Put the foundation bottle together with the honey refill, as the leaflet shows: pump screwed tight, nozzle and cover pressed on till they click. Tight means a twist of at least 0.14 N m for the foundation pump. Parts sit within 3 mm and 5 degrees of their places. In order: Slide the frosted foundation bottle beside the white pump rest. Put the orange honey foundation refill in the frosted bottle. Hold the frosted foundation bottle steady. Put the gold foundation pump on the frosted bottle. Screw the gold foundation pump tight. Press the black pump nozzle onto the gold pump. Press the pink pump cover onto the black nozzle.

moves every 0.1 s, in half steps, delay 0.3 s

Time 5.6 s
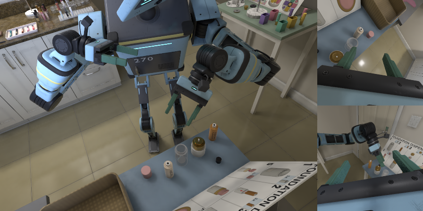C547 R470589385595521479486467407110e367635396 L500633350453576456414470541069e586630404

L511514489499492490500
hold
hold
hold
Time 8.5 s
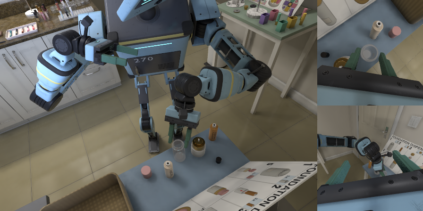C547 R470589385595521479486467407110e367635396 L501657343479584450408500540049e579633401

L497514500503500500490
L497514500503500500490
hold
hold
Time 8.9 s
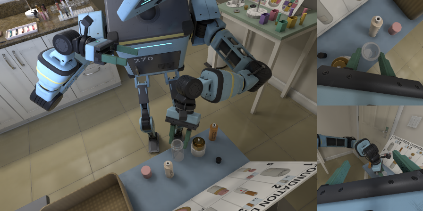C547 R470589385595521479486467407110e367635396 L500660344477584450409500542044e580635402

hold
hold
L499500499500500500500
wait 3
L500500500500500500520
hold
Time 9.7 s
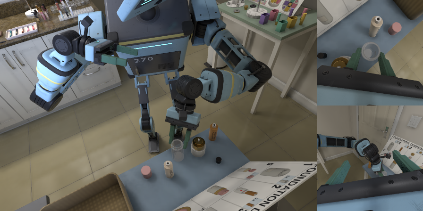C547 R470589385595521479486467407110e367635396 L500660344477584450409500542044e580635402

hold
hold
R500500500500500500468
R501510496501502499500 L501496501501498499500
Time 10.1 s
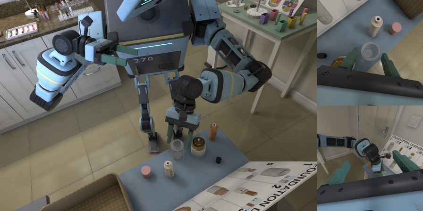C547 R470589385595521479486467407110e367635396 L500660344477584450409500542065e580635402

R507524490503504500500 L503490503503496500500
R513548479506508500500 L514470509503492500500
R520574466510514499500 L534446517504486499500
R524594459511518497500 L556436529506482497500
